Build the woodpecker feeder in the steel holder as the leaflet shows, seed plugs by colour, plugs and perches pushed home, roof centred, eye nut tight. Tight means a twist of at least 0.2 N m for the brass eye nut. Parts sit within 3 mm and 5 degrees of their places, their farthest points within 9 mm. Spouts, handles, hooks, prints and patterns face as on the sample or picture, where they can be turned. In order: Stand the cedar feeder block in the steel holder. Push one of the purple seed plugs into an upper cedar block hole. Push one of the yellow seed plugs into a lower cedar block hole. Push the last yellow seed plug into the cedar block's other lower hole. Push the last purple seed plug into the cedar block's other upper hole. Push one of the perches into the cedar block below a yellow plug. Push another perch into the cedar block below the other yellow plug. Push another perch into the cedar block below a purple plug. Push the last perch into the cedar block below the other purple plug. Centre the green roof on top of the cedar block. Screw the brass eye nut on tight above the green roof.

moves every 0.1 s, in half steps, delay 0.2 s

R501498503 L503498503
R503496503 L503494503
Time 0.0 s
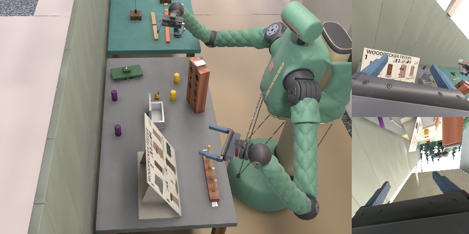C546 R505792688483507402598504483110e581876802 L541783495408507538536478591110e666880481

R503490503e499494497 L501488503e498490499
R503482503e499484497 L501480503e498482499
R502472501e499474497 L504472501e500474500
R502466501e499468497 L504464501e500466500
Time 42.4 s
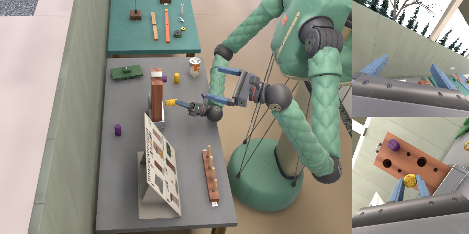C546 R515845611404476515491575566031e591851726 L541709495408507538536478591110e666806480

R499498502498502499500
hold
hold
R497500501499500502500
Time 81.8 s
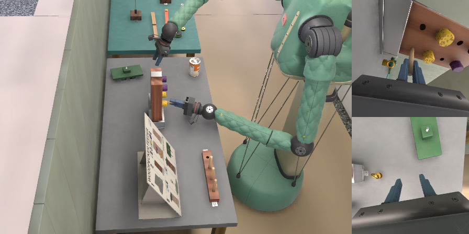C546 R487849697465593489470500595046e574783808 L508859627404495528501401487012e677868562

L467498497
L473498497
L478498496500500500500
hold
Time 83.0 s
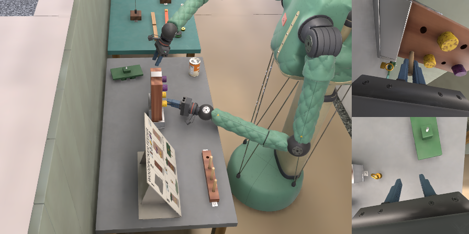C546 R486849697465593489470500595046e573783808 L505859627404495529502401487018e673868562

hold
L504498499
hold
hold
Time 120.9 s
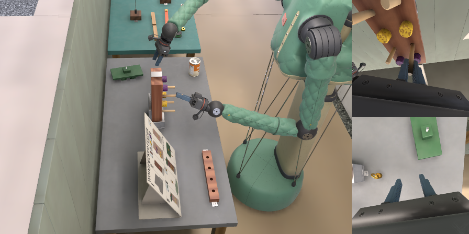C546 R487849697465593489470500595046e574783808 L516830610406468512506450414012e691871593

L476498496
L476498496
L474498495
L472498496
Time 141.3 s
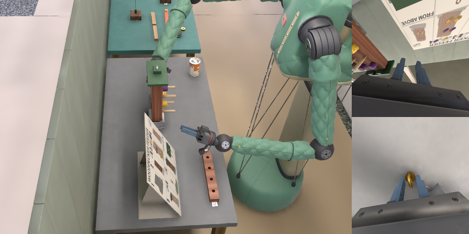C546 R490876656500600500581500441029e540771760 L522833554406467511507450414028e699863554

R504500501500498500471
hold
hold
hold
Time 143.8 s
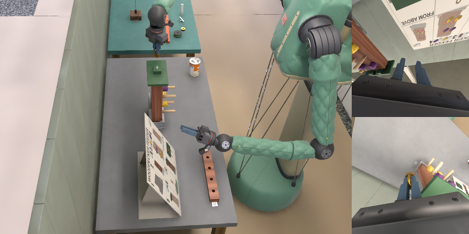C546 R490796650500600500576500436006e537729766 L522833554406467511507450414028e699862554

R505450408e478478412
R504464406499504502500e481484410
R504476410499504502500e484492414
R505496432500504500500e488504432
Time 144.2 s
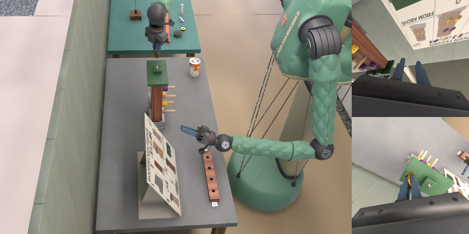C546 R490784631501600501575500434006e533723749 L522833554406467511507450414028e699863554

R505512457e493510455
R503512484497502501500e496514482
R503502499e498506493
Re499506497
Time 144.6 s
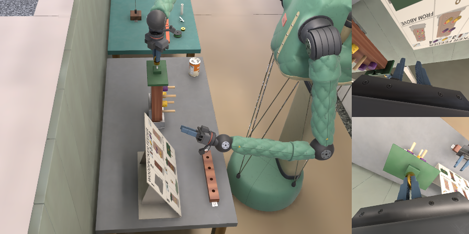C546 R491783616501600501573500432006e530722735 L522833554406467511507450414028e699863554

R503498503500500500500
hold
R502498501
hold
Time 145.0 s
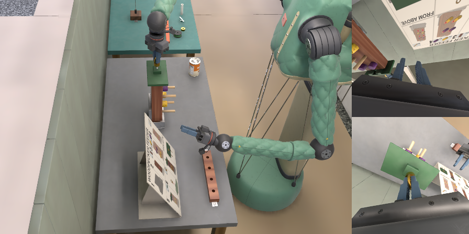C546 R491784615500600500573500431006e530723735 L522833554406467511507450414028e699862554

R503498503
R504502506
R504506506502500501500
R503508503
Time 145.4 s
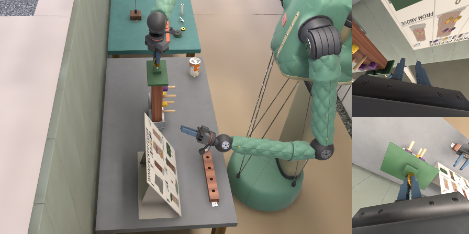C546 R491784615500600500573500431006e530723735 L522833554406467511507450414028e699862554

R504508501
R504508501
R503506503
R503506503
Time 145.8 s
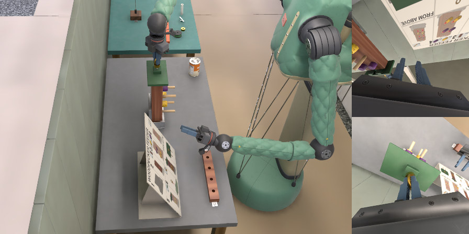C546 R491786615500600501573501431006e530724735 L522833554406467511507450414028e699862554

R501508503
R501508503
R503498503
hold
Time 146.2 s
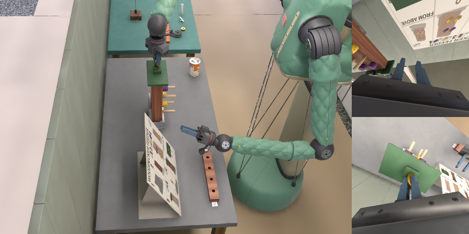C546 R491788615500600501573500431006e530725735 L522833554406467511507450414028e699862554

hold
hold
hold
hold
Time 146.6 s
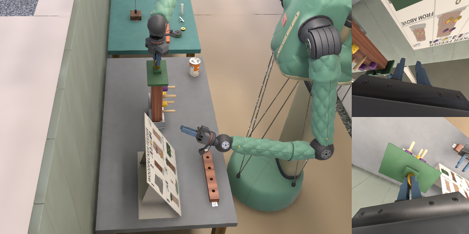C546 R491788615500600501573500431006e530725735 L522833554406467511507450414028e699862554

R501498503500544500500
R501498503500588500500e499500496
R501498503500604500500e500490494
R501498503500606500500
R501498503500604500500e501494498
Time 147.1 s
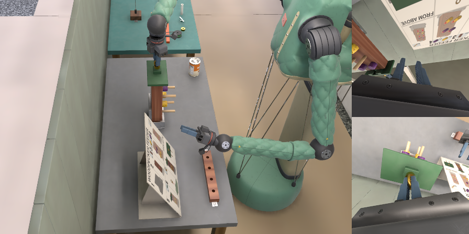C546 R491788615501600500548500412006e530725735 L522833554406467511507450414028e699862554

R501498503500604500500
R501498503500606500500e501492498
R501498503500606500500
R503498503500608500500e500490494
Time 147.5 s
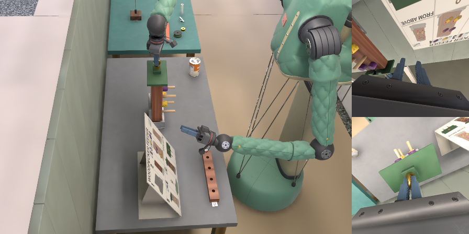C546 R491788615501600500472500404006e530723735 L522833554406467511507450414028e699862554

R504498501500604500500
R504498501500604500500e501488496
R502498501500606500500
R501498503498606499500e501492498
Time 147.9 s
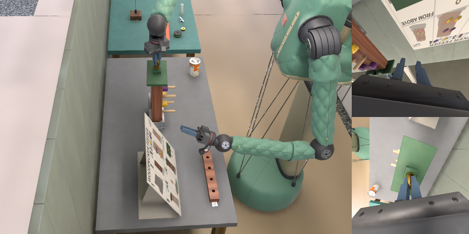C546 R491788616500600500412500452006e530720735 L522833554406467511507450414028e699863554

R503498503498606499500
R504498501500604500500e501490496
R502498501500604500500e502484494
R501498503499604502500
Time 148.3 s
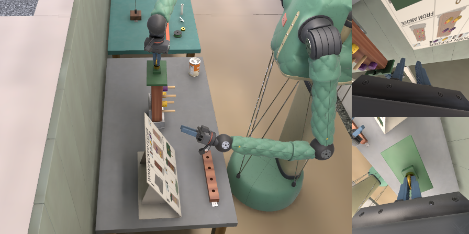C546 R491788616500600500404500529006e531718735 L522833554406467511507450414028e699862554

R501498503499606502500e502486494
R501498503499606502500
R501498503500606500500e503484492
R503498503500606500500
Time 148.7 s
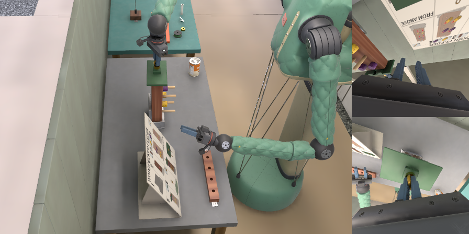C546 R491788616500600500452500588006e531714734 L522833554406467511507450414028e699862554

R504498501499606502500e502480488
R503498503500606500500
R503498503500606500500e502482488
R503498503500604500500
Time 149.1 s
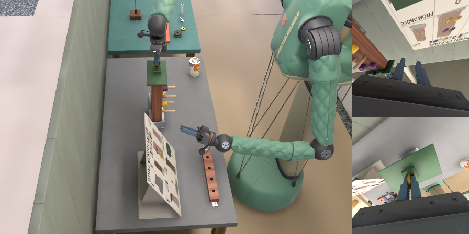C546 R491788615499600500529500596006e532710733 L522833554406467511507450414028e699863554

R503498503500604500500e503480486
R503498503500606500500
R503498503500600500500e503480484
R503498503500562500500
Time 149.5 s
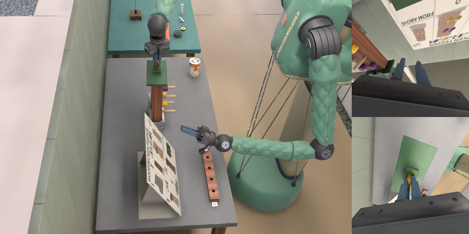C546 R491788615500600500588500548006e533705731 L522833554406467511507450414028e699862554

R503498503502526501500
hold
hold
R503498503500498500514
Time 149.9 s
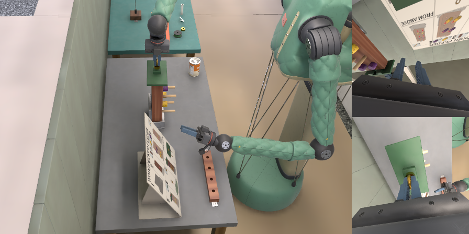C546 R491788615500600501600500501006e534701730 L522833554406467511507450414028e699863554

hold
hold
R501498503
R501498503500500500522
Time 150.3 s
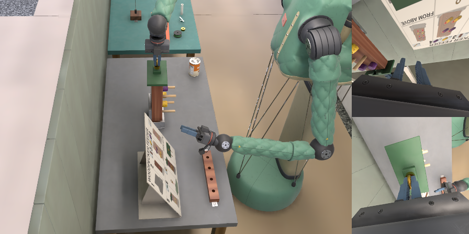C546 R491788615500600500600500502013e534702730 L522833554406467511507450414028e699862554

hold
R503498503498494499500
R503498503498458499500
R501498504500418500500e494524500
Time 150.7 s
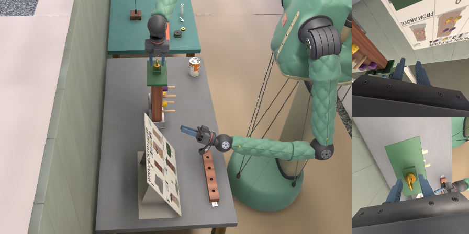C546 R491788615500600501600500502042e534702730 L522833554406467511507450414028e699862554

R501498503500398500500
R502496501500396500500e494526500
R503500503500396500500
R503498503500396500500e495524502
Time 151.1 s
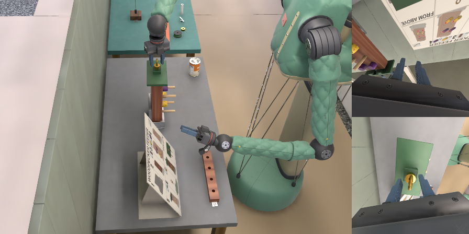C546 R491788615500600500586500550042e533706731 L522833554406467511507450414028e699863554

R501498504500398500500
R501496503500394500500e496524501
R504500501500396500500e496520499
R504498501500394500500
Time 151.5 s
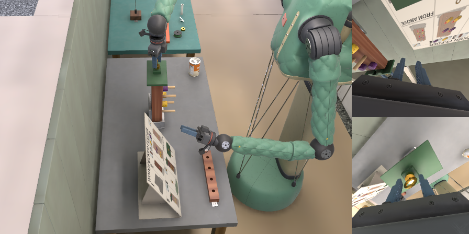C546 R491788615500600500526500597042e532710733 L522833554406467511507450414028e699862554

R503498503500396500500e496520499
R503500503500394500500
R502496501500396500500e497518497
R501498503500394500500
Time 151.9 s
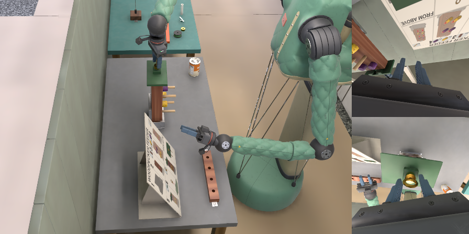C546 R491788616500600501450499587042e531714734 L522833554406467511507450414028e699862554

R501498503500394500500e497516497
R503500503500396500500
R503496503498398499500e498512499
R503498503498394499500
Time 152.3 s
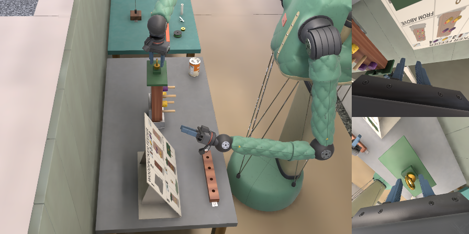C546 R491788615500600500403500526042e531718734 L522833554406467511507450414028e699862554

R501496503499394502500
R501500503499394502500e498516499
R503498503500396500500
R503498503500396500500e499510497
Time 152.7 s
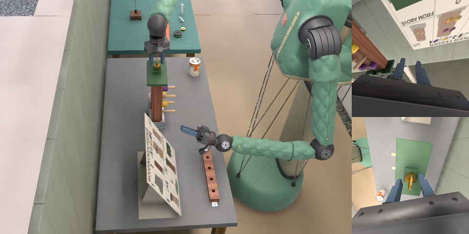C546 R491788615500600500413500451042e530721735 L522833554406467511507450414028e699863554

R503498503500396500500
R501496503500394500500
R502498501500394500500e499514497
R501498503499394502500
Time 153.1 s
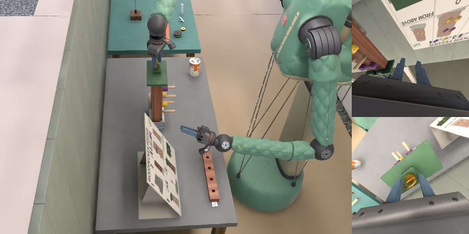C546 R491788616500600500472500404042e530723735 L522833554406467511507450414028e699863554

R503498503500394500500e499510497
R503500503500394500480
R504498501498394499500e499510497
R503498503498404499500
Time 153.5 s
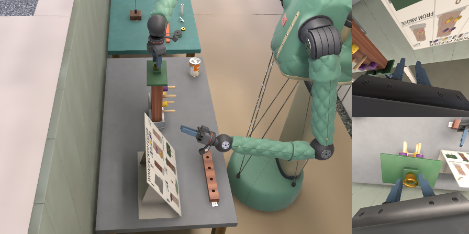C546 R491788616500600500548500412042e530725735 L522833554406467511507450414028e699862554

R501496503500438500500
hold
hold
hold
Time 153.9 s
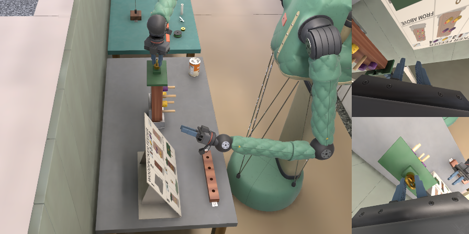C546 R491788615501600500591499460022e530727735 L522833554406467511507450414028e699862554

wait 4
R502498505
hold
R503498503
hold
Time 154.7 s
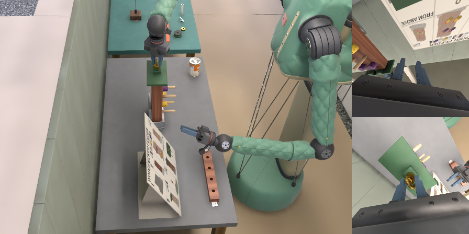C546 R491788616501600500592499461022e530727735 L522833554406467511507450414028e699862554

hold
R503498503500542500478e501494498
R503498503500586500500
R503498503499604502500e499494496
R504498501499604502500
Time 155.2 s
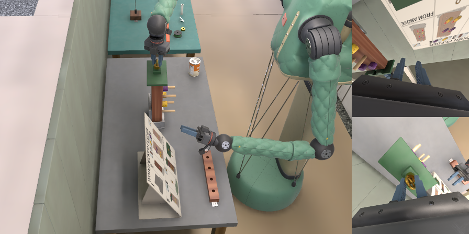C546 R491788616501600500587499450022e530726735 L522833554406467511507450414028e699862554

R501498503500606500500e500490494
R501498503500606500500
R501498503500604500500
R503498503500604500500e501492498
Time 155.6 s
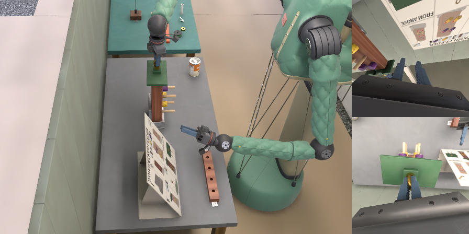C546 R491788616500600500526500404007e530724735 L522833554406467511507450414028e699862554

R502498505500604500500
R502498505500606500500e500488494
R501498503500606500500
R503498503502602501500
